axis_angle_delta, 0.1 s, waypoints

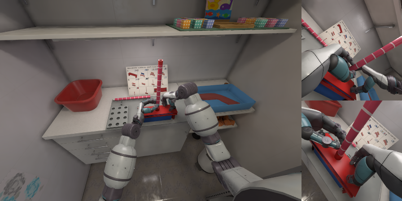R 640 -216 991, 0 0 -100, 92 40 0, 42, tips 21 27 152, 30 89 154, 6 90 154. L 617 -117 1055, 31 -95 -1, -95 -31 0, 23, tips 22 -42 152, 30 -85 155, 6 -86 155. Base. Head -8 42. Camera 112 -11 1551, 74 -10 -67, -14 -99 0

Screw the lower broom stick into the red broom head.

right position: 0.1 0.0 -1.5; rotation: -0.65 0.69 -0.33 0.5; gripper: 2.8; thumb: 0.1 0.3 0.1; index: 0.0 -0.1 0.0; middle: 0.0 0.0 0.0
left position: 1.2 -2.2 0.0; rotation: -0.41 0.56 -0.72 0.5; gripper: 3.1; thumb: -0.1 0.9 0.1; index: 0.0 0.1 0.0; middle: 0.0 0.2 -0.1
base: 0.0 0.0 -0.1
head: 0.5 0.0
